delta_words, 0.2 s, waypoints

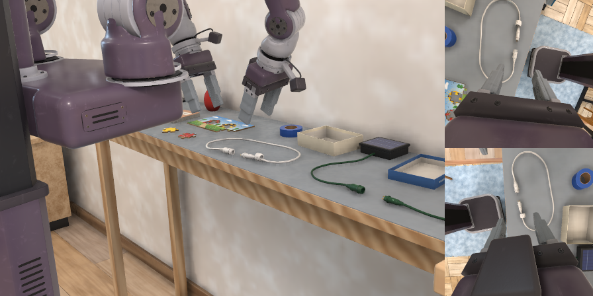R 57 295 1237, -26 89 38, 72 -8 69, 60. L -55 295 1346, 27 92 -28, -71 0 -70, 60. Base. Camera 413, -2 29 96, 100 6 0

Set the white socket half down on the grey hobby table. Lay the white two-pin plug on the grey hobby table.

R right 4 up 18 near 9 ccw 1 tipright 2 L left 10 up 18 away 2 tipnear 2 tipright 1 B500500500
